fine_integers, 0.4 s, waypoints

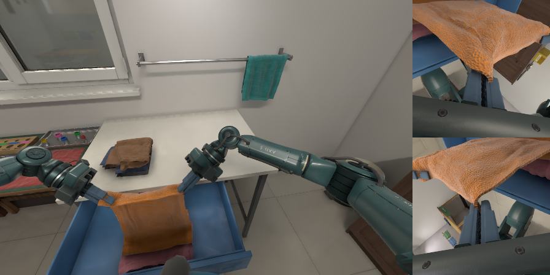R 422 10 919, -31 74 -60, -1 -64 -77, 3. L 416 221 912, -28 -74 -62, 3 -65 76, 3. Base. Camera 116 -13 1337, 79 -12 -60, -15 -99 0
42214,987,91876,-22388,-1520,3580,285,41594,22122,91155,22536,-1116,-3424,330,0,0,0

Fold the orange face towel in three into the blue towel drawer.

45119,907,88814,-22343,-1570,3406,0,44624,22277,88143,22525,-1194,-3269,0,-2,-16,-1
